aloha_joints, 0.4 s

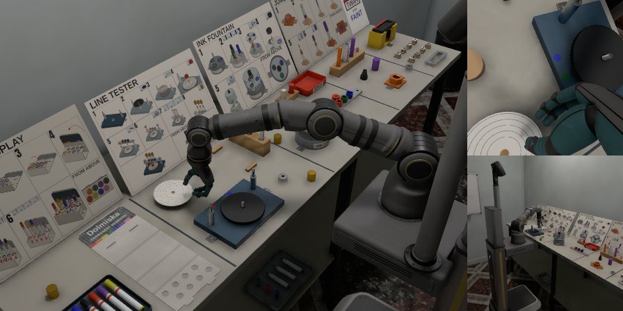R joints -30 61 13 43 -13 73 -161, 557 318 896, 61 22 -76, -72 -26 -64, 24, tips 13 21 105, 20 57 105, 5 58 105. Torso joints 531. Base. Camera -266 1132 1920, 50 -61 -62, -78 -63 -1
[-0.515, 1.070, 0.230, 0.756, -0.225, 1.280, -2.803, 0.30, 0.013, 0.021, 0.105, 0.020, 0.057, 0.105, 0.005, 0.058, 0.105, 0.531, 0.000, 0.000, 0.000]

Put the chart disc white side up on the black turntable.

[-0.517, 1.100, 0.228, 0.752, -0.229, 1.254, -2.801, 0.29, 0.013, 0.021, 0.105, 0.020, 0.057, 0.105, 0.005, 0.057, 0.105, 0.531, 0.000, 0.000, 0.000]
